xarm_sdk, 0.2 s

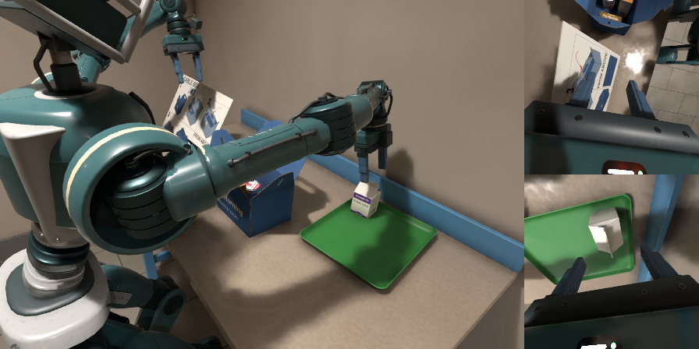R 649 -238 141, 7 -20 -98, 100 8 5, 87. L 393 276 325, -3 -34 -94, -100 8 0, 50. Base. Camera -58 -593 536, 57 66 -49, 77 -64 3
right.set_servo_cartesian([649.2, -237.7, 140.8, 177.0, 11.8, 94.0])
right.set_gripper_position(672)
left.set_servo_cartesian([392.7, 275.8, 325.0, 179.9, -20.1, -94.4])
left.set_gripper_position(389)
base.move(0.0, 0.0, 0.0)

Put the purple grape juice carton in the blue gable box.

right.set_servo_cartesian([649.2, -237.2, 125.8, 177.0, 11.8, 94.0])
left.set_servo_cartesian([392.6, 275.9, 325.0, 179.9, -20.1, -94.4])
base.move(-0.1, 0.0, 0.0)
